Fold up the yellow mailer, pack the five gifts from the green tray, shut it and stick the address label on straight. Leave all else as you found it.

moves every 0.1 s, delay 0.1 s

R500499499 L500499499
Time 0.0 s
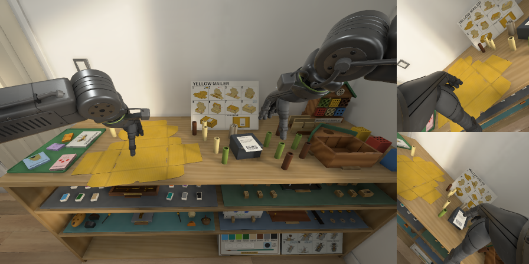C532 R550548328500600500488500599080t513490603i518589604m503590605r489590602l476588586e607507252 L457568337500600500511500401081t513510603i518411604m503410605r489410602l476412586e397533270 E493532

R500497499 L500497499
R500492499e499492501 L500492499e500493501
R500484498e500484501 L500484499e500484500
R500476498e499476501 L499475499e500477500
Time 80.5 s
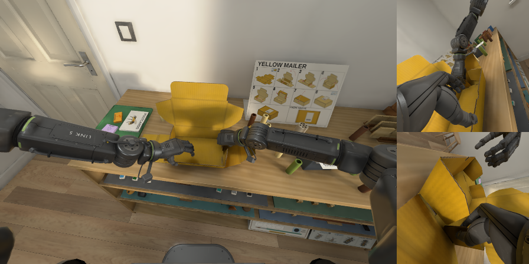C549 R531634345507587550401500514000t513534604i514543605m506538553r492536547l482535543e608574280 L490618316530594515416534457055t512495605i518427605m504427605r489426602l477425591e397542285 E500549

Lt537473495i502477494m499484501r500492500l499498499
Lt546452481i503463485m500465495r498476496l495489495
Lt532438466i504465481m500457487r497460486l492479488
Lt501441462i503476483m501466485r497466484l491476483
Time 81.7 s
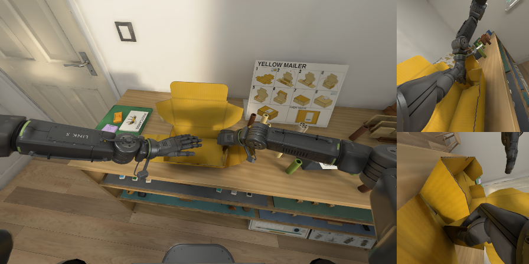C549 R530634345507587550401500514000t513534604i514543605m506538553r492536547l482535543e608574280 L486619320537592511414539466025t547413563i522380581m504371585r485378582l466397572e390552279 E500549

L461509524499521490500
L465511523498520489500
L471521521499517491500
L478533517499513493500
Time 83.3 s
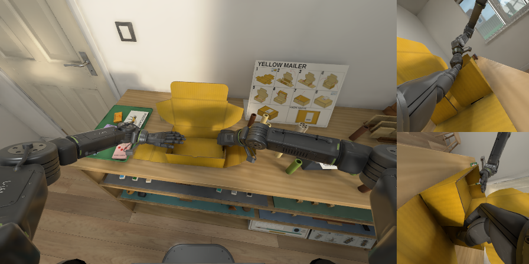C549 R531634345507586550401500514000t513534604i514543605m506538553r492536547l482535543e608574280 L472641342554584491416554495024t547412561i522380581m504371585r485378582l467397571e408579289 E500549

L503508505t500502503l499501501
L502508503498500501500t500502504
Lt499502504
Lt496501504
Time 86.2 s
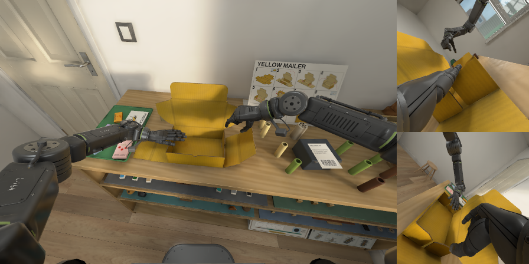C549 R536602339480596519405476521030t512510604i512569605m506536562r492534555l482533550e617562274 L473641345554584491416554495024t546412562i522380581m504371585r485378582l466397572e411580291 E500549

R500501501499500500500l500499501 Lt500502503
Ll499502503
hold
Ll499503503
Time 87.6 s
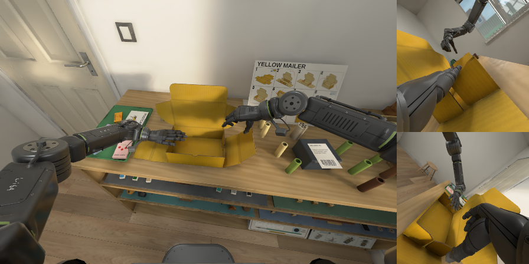C549 R536602339480596519405476521075t512492604i517587605m503573605r489563602l479550589e617562274 L473641345554584492416554495025t545413563i522380581m504371585r485378582l467397572e410579291 E500549

Rm500509499l499524495 Ll496502499
Rr500508498l500510495 Ll496501499
Rm500503500 Ll497501498
Rr500502500 Ll498499497
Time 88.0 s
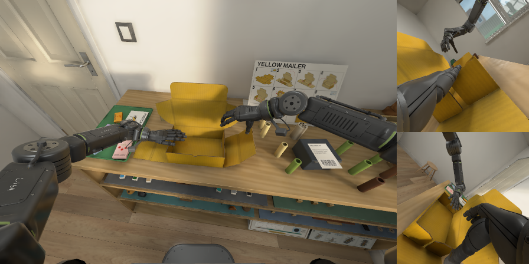C549 R536602339480596519405476521080t512490603i517589604m503589605r490589602l477584588e617562274 L473641345554584491416553495024t546412561i522380581m504371585r485378582l464397570e411580291 E500549

Ll499501501
Ll500502503
hold
Ll501503504
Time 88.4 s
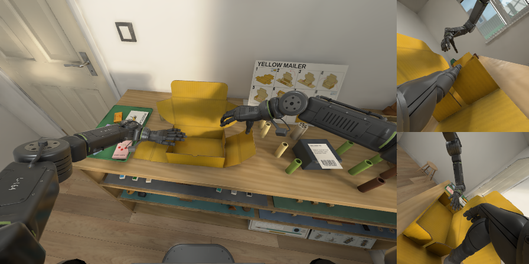C549 R536602339480596519405476521080t512490603i517589604m503589605r490590602l477586587e617562274 L473641345554584490416553494024t547412561i522380581m504371585r485378582l464396568e411580291 E500549

Lt500502504l501503504
Ll501502504
Ll501502504
Lt499502504
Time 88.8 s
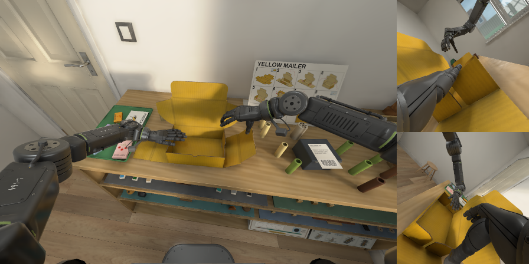C549 R536602339480596519405476521080t512490603i517589604m503589605r490590602l477586587e617562274 L473641345554584490416553494025t547413562i522380581m504371585r485378582l465397570e411580291 E500549

Lt500503504
hold
Lt499502503
Ll499503504
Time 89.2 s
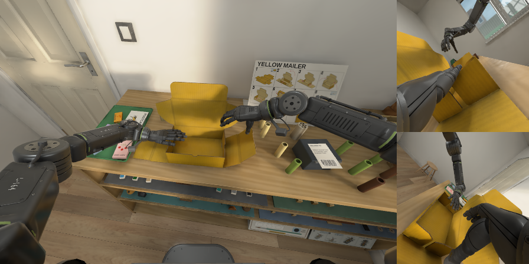C549 R536602339480596519405476521080t512490603i517589604m503589605r490590602l477586587e617562274 L473641345554584490416553494025t546413563i522380581m504371585r485378582l467396570e411580291 E500549

Lt501502503
Lt502503503l499504504
Ll499504504
Lt501502503l499504504
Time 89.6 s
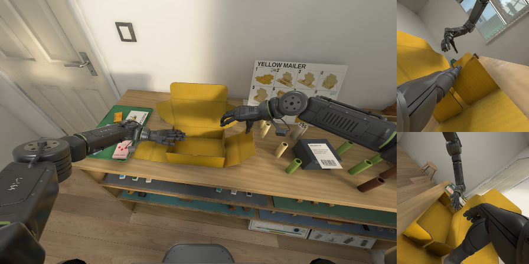C549 R536602339480596519405476521080t512490603i517589604m503589605r490590602l477586587e617562274 L473641345554584490416553495025t546413563i522380581m504371585r485378582l467397572e411580291 E500549

Lt503503503
hold
Lt499502502
Lt499501502l498503503
hold
Lt500501502
Lt499501502l498503503
Lt498501502
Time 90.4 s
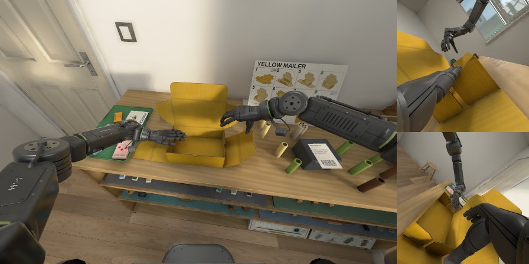C549 R536602339480596519405476521080t512490603i517589604m503589605r490590602l477586587e617562274 L473641345554584490416553495024t542412562i522380581m504371585r485378582l466398572e411580291 E500549

Lt498501502
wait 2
Lt499500502
Lt500501502l498502503
hold
Lt497500502l498502502
Ll499502502
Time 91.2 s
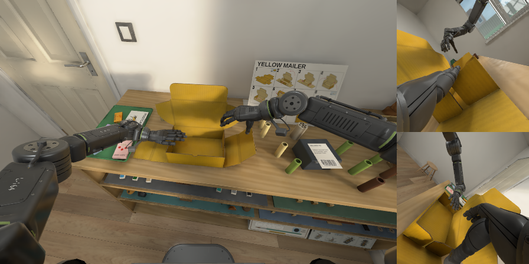C549 R536602339480596519405476521080t512490603i517589604m503589605r490590602l477586587e617562274 L473641345554584491416553495024t542412562i522380581m504371585r485378582l466396571e411580291 E500549

Ll499503503
hold
Lt498501502l498503503
Ll498502502
Ll498503503
Ll498502502
Ll498503503
Lt499500501
Ll497503502
Ll497502501
Ll497502501
hold
Ll498503502
Ll498502501
Ll498502500
R501501501t500507501i500494501m500496500r500497500l500496502 Ll498502500
R509501499499500501500t500513501i500488501m500491500r500491500l500492504 Ll497501499
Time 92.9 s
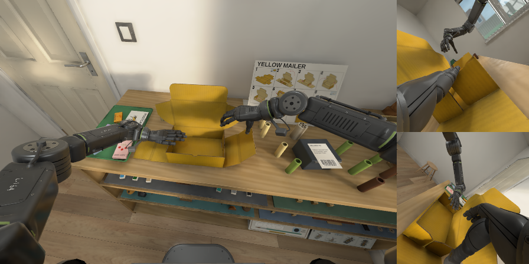C549 R537602339480596519405476521080t512491604i517588604m503589605r490589602l477585588e617562274 L473641345554584492416554496023t542411563i522380581m504371585r485378582l466396571e410580291 E500549

R518502498498499502500t500515501i500485501m500488500r500488500l500489504 Ll497501499
R524503496498499503500t500512500i500488500m500488500r500488500l500490502 Ll497500498
R525503496498499503500t500505500i500495500m500488500r500488500l500496501 Ll498501498
R525503496497499503500t500505500i500495500m500495500r500495500l500497500 Ll498500498
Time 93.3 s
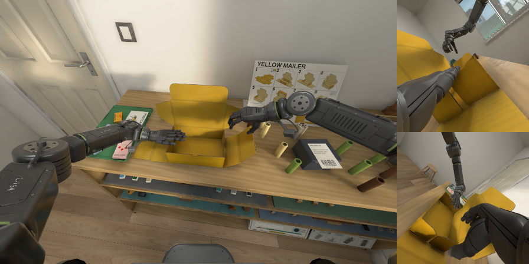C549 R544603338476596517406473521054t512506605i517572605m503574605r490575602l477572592e620563269 L472641345554584491416553495023t542411562i522380581m504371585r485378582l465394569e410580291 E500549

R525503496497499503500m500495500r500495500 Ll498500498
R525503496497499503500t500507500m501500500r500497500 Ll499501500
R526503495497499503500t501520497i500491499m500495499e507498487 Ll500502502
R525502495497499503500t500504500i500497500m500498500e506497489
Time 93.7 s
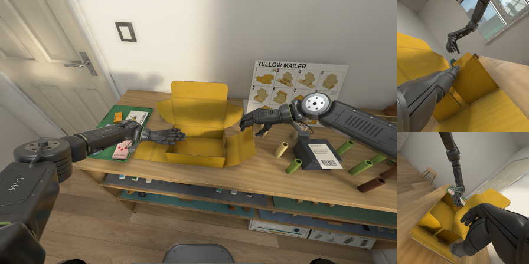C549 R553604336472595513407470520042t513515604i517568605m504570605r490570602l477571592e623563264 L473641345554584490416553494022t540410561i522380581m504371585r485378582l464395567e411580291 E500549

R526502495498499503500t500495500i500501500 Lt500502504l501502503
R525502495498499502500 Ll501502504
R525503495497499503500 Lt501503504
R525504495497498503500 Lt502503504l500503504
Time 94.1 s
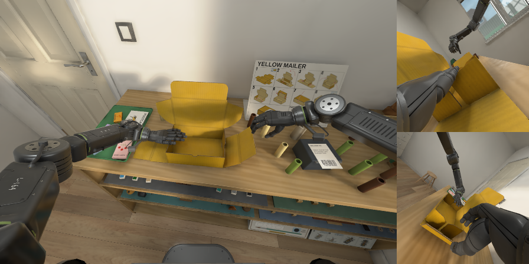C549 R561604334469595511407468520044t512511604i517568605m503569605r490569602l477571592e625562261 L473641345554584489416553494022t540410562i522380581m504371585r485378582l466395568e411580291 E500549

R524507496498499504500 Ll500503504
R521512497499499506500 Lt504503503
R516519498500500508500 Ll499502504
R510533498501500508500 Lt504503503l499503504
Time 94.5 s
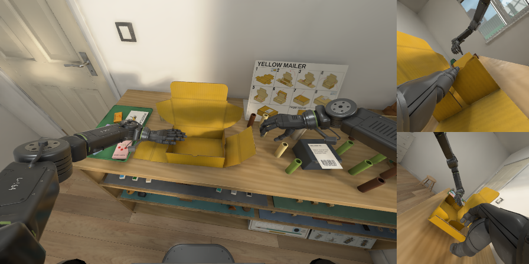C549 R570608333462592508410461519046t512510604i517569605m503569605r490569602l477571592e626564257 L473641345554584490416553494023t539411563i522380581m504371585r485378582l467395569e411580291 E500549

R503543499502500508500
R499541500 Lt505503502
R498531501501500504500 Lt506503502l498503503
R498517500e497504504 Ll498503504
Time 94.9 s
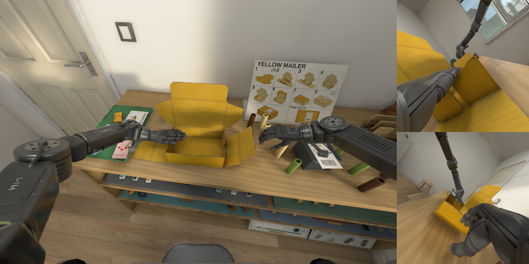C549 R570620333455589510413454519046t512510604i517569605m503569605r490569602l477571592e624569258 L472641345554584490416553494023t540411563i522380581m504371585r485378582l467397571e411580291 E500549

Re499500503 Lt506503502
Lt506504502l498503504
Lt507504501
Ll498503503
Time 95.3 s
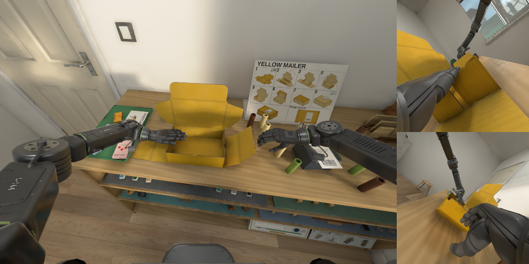C549 R570623333454588510414453519046t512510604i517569605m503569605r490569602l477571592e623570259 L473640345554584491416553494024t540412563i522380581m504371585r485378582l467396570e410579291 E500549

Lt507503501
hold
R498499500 Ll498504504
R498498500 Lt505503502
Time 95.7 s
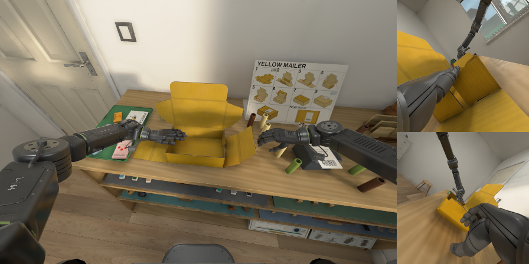C549 R570623333454588510414453519046t512510604i517569605m503569605r490569602l477571592e623570259 L472640345554584490416553494024t542412562i522380581m504371585r485378582l467396571e411579291 E500549

Lt504502502
hold
Lt503502501
hold
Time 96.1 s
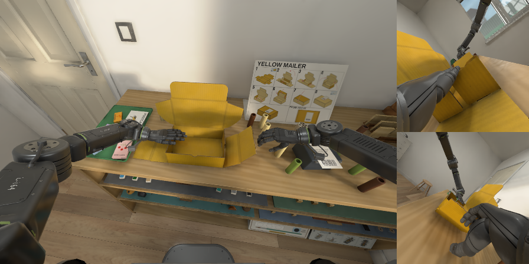C549 R570623333454588510414453519046t512510604i517569605m503569605r490569602l477571592e624570259 L473641345554584490416553494023t540411562i522380581m504371585r485378582l466397572e411579291 E500549

R498500500
R487500501500500502500 Lt504502502
R469500503501500506500e493516505 Lt505502502
R451497505502500508500e489525506 Lt504501502
R439493506502500509500e485529509 Lt502501502
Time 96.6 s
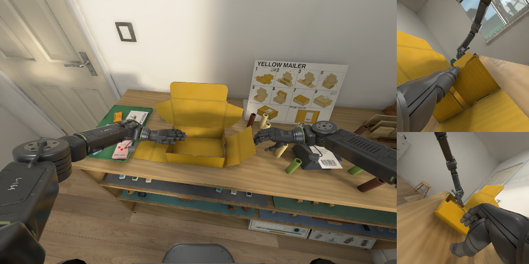C549 R561623334449585511416448518046t512510604i517569605m503569605r490569602l477571592e622575260 L472641345554584490416553495023t540411562i522380581m504371585r485378582l466397572e411579291 E500549

R434492507502500509500
R434495507502500509500 Lt502502501
R441501506502500507500e479526515
R451505505e480522513 Ll498503504
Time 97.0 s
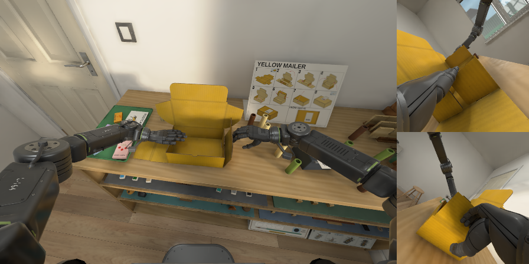C549 R539621336441579512422439517046t512510604i517568605m503568605r490569602l477571592e615584266 L473641345554584491416553495022t538410562i522380581m504371585r485378582l466397572e411580291 E500549

R462508504500501497500 Lt506503502
R469509503498501489500i501502500
R476512502496500483500 Ll498504504
R483516502496500479500 Ll498505505
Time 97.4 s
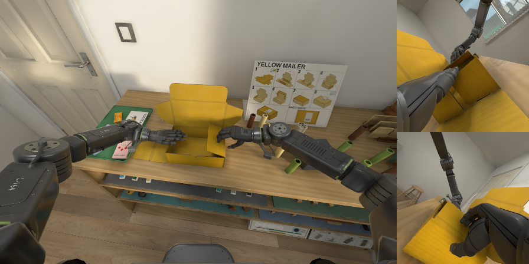C549 R528624337446583512419444518045t512510604i518568605m503568605r490569602l477571592e611586270 L472641345554584491416553495023t539411562i522380581m504371585r485378582l466396571e410580291 E500549

R490518501496500478500
R494518501496500478500 Ll498504504
R497517501496500479500 Lt504501501
R500515502496500482500t500501500 Lt503501501
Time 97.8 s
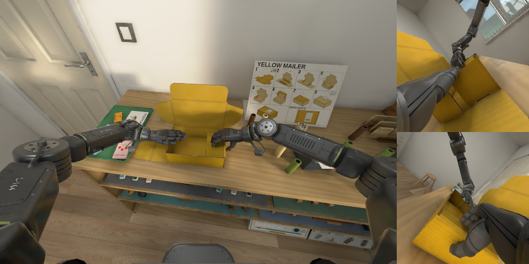C549 R525631337472596506406471520048t512509604i518569605m503570605r490569602l477571592e608579280 L473641346554584492416553495023t541411563i522380581m504371585r485378582l466398573e411580291 E500549

R501511501497500487500
R501506501e497491508 Lt503502500
Rm500498501e499494504 Lt504502501l499503502
Ll499503502
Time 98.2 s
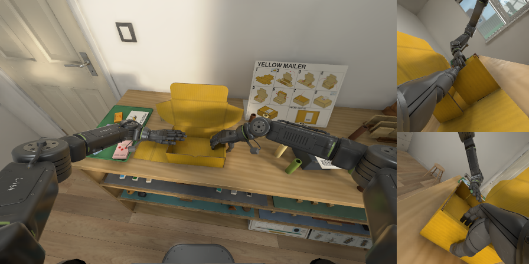C549 R526633337482598504404482520047t512510604i518569605m503570605r490569602l477571592e606576282 L473640346554584492416554495023t540411562i522380581m504371585r485378582l466398573e411579291 E500549

Ll499503501
Rt500501500i499499500l500499500
R501502502500498499500t500506500i499494500m500499499r500494500l500493500 Lt503502501l498503501
R504504503500495499500t500512500i500488500r500488500l500488500 Lt504503502l498503501
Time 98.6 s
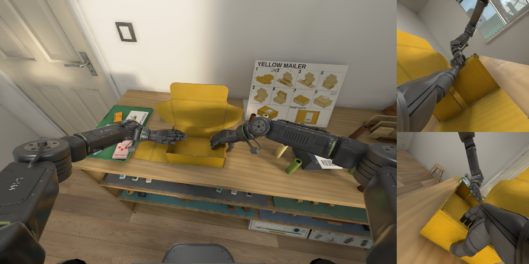C549 R526633337483598504404482520045t512511604i518568605m504569606r490568602l477569592e606575282 L473641345554584490416553494022t541410561i522380581m504371585r485378582l467399572e411580291 E500549

R506507502500494499500t500512500i500497500r500494500l500488500 Ll498502500
R509511501t500511500i500502500r500503500l500489500 Ll499501501
R508513500t501507498i500496499m500497500r500497499l500503500 Lt505503503l499500500
R505514500t502521493i499486497m500493499 Ll499499500
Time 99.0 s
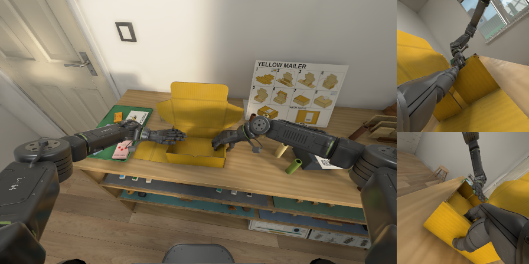C549 R529636338483599503403483515031t513523604i518565605m503568605r490565602l477559592e606577282 L473641345554584489416553494023t540411561i522380581m504371585r485378582l466398571e411580291 E500549

R502511500t504534482i499474493m500485497r500494499l500499500 Lt503502503l499501502
Rt504532483i499477493m500487497r500494499l500497500 Lt503503503
Rt504531483i500476492m500489497r500493499 Lt503502503l500502503
R499505500i500476492l500497500
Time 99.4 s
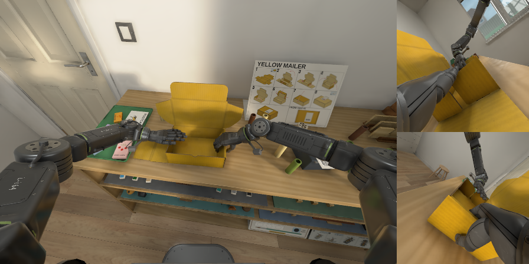C549 R529638338483598503403483514019t513529602i517560604m503561604r490562602l477561592e605578282 L473641345553584489416553494023t539410562i522380581m504371585r485378582l466397570e411580291 E500549

R499505500499500499500t505531483 Lt503502503l500502503
Lt503503503
hold
Rt504529486i499481495m500495500r500497499l499501500 Ll500502504
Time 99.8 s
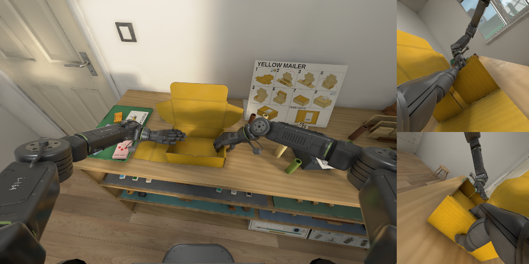C549 R529638338483599503402483514019t513528603i518559604m503560604r489561602l477560592e605578283 L473641345554584490416553494023t540411562i522380581m504371585r485378582l466397571e411580291 E500549

Rt498509502i500492501m500491502r500502500l501504501
Rt498509501r500503500l503508500
Ri500491500r500503500l504508499 Ll500503503
Rt500511498r500501500l501507499 Ll499503504
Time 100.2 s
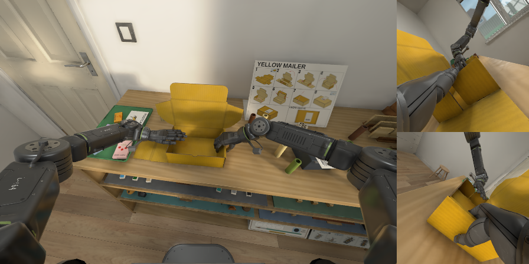C549 R529638338483599503402483514021t512526606i519559607m503560608r489563602l478566592e605578283 L473641346554584490416553495023t539411563i522380581m504371585r485378582l467395570e411580292 E500549

Rr500499500l498505500 Lt504502501l499504505
Rt501512498i500492499
Rt501511499i500492500r500498500l498503500
Lt504501500
Lt505502500
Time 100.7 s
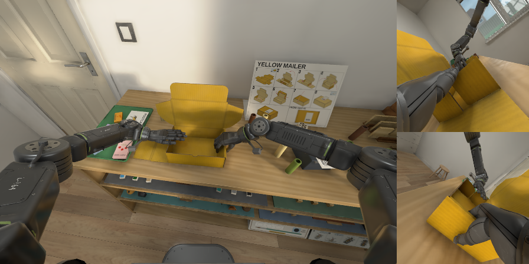C549 R529638338483599503402483514021t511525607i519559608m503560608r490562602l477573592e605578283 L473641346554584491416553495023t539411563i522380581m504371585r485378582l467396570e411580291 E500549

Lt504501500
Ll498504504
Lt503501501
Lt503501501
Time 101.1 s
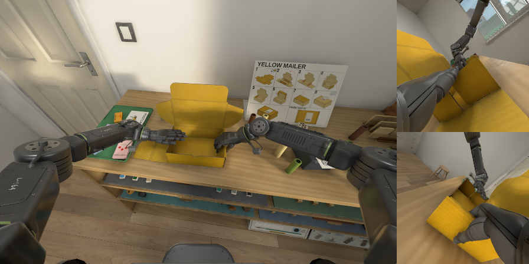C549 R529638338483599503402483514021t511525607i519559608m503559608r490562602l476574592e605578283 L473641346554584491416553495023t539411562i522380581m504371585r485378582l466397571e411580291 E500549

Rt500508499i499494499m500494498r500501500l501502500 Ll499504503
Rt499494499i498492498m500487498l500506498
Rt499494498
Rt499496498i499492498m501488498 Ll499504503
Rt500501497 Ll499503503
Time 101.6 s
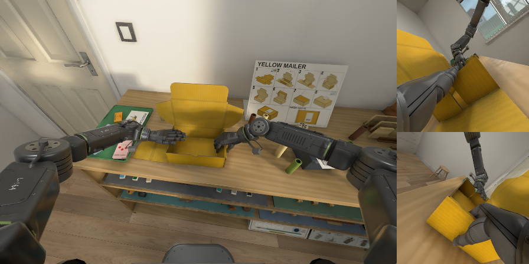C549 R529638338483599503402483514023t511521607i518557607m502557608r490563602l476578590e605578283 L473641345554584490416553494022t539410561i522380581m504371585r485378582l466399572e412580291 E500549

Rt500498498 Ll499502502
Rt500497497 Lt503503503
Rt499496497 Ll499501502
Ri499494498
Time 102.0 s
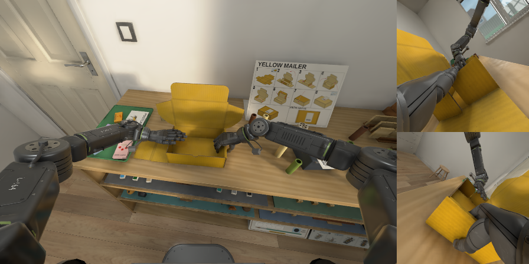C549 R529638338483599503402483514025t510518603i518556607m503556608r490563602l476579590e605578283 L473641345554584490416553494022t538410561i522380581m504371585r485378582l466399572e412580291 E500549

Lt505503503
Rm500490497 Lt504502503l500503503
Lt504503503
Ri499495498 Lt503502503l500503504
hold
Rt500499501i500497499m501493498
Rt501510503i500502500m501503498 Lt503502502l499502502
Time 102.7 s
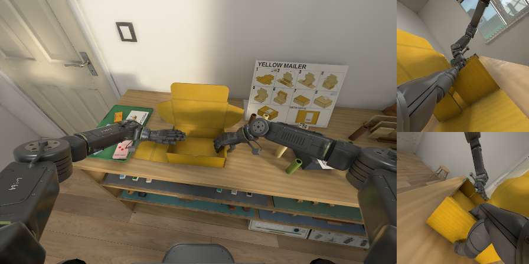C549 R529638338483599503402483514028t510516602i517556606m503556608r490563602l476579590e605578283 L473641345554584490416553494023t540411563i522380581m504371585r485378582l467397572e412580291 E500549

Rt501514503i500497499m501499497 Lt503503502
Rt502517501i500484495m501483493 Lt502502502
Rt502513500m501482494 Lt502502502
Rt503521496
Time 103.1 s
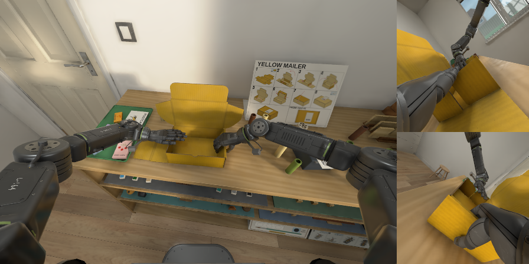C549 R529639338483599502402483514021t510523606i518557606m503557607r490563602l476579590e605578283 L473641345554584490416553494023t540411562i522380581m504371585r485378582l467397571e411580291 E500549

Rt505529492m500485494 Ll499502503
Rt505530491
hold
Ri499484495
